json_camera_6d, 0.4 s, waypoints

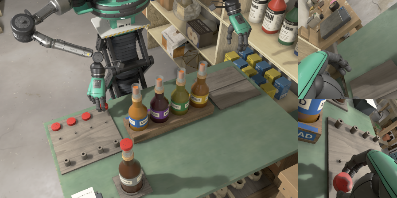R -210 28 1366, 2 70 71, -7 71 -70, 34, tips 15 22 124, 24 71 126, 6 70 125, -9 41 57, -21 41 51. L 380 -238 1319, 2 70 71, -48 -62 63, 53, tips 15 -13 124, 24 -80 126, 7 -81 125, -10 -40 66, -22 -40 59. Base. Camera 1043, -3 -70 -71
{"right": {"position": [-0.210, 0.028, 1.366], "rotation": [0.998, 0.033, -0.062, -0.067, 0.713, -0.698], "gripper": 0.034, "thumb": [0.015, 0.022, 0.124], "index": [0.024, 0.071, 0.126], "middle": [0.006, 0.070, 0.125], "ring": [-0.009, 0.041, 0.057], "little": [-0.021, 0.041, 0.051]}, "left": {"position": [0.380, -0.238, 1.319], "rotation": [-0.879, 0.352, -0.321, -0.476, -0.617, 0.626], "gripper": 0.053, "thumb": [0.015, -0.013, 0.124], "index": [0.024, -0.080, 0.126], "middle": [0.007, -0.081, 0.125], "ring": [-0.010, -0.040, 0.066], "little": [-0.022, -0.040, 0.059]}, "base": [0.000, 0.000, 0.000]}

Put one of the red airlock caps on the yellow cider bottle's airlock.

{"right": {"position": [-0.144, -0.031, 1.318], "rotation": [0.996, -0.074, 0.042, 0.082, 0.714, -0.695], "gripper": 0.019, "thumb": [0.016, 0.035, 0.121], "index": [0.023, 0.063, 0.124], "middle": [0.006, 0.064, 0.123], "ring": [-0.010, 0.043, 0.056], "little": [-0.021, 0.041, 0.051]}, "left": {"position": [0.381, -0.238, 1.319], "rotation": [-0.879, 0.352, -0.321, -0.476, -0.618, 0.626], "gripper": 0.053, "thumb": [0.015, -0.013, 0.124], "index": [0.024, -0.081, 0.126], "middle": [0.007, -0.081, 0.125], "ring": [-0.010, -0.040, 0.066], "little": [-0.022, -0.040, 0.059]}, "base": [0.000, 0.000, 0.000]}
